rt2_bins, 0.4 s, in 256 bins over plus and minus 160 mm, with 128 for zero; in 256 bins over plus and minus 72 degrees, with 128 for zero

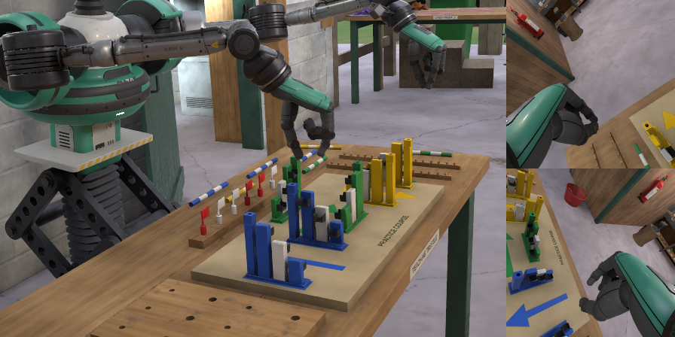R 641 -160 1030, 0 0 -100, 77 64 0, 12, tips 15 28 124, 15 66 125, 6 43 74, -10 40 66, -21 39 60. L 693 363 1051, 0 0 -100, -100 3 0, 0, tips 14 -41 123, 17 -53 126, 6 -44 68, -10 -41 61, -22 -40 55. Base. Camera 1110 -1154 1345, -48 82 -30, 87 49 -6

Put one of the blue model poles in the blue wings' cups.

0 128 128 128 128 128 128 224 128 128 128 128 128 128 128 128 128 128 128 128 128 128 128 128 128 120 128 128 128 255 128 128 128 128 128 128 128 128 128 128 128 128 128 128 128 128 128 128
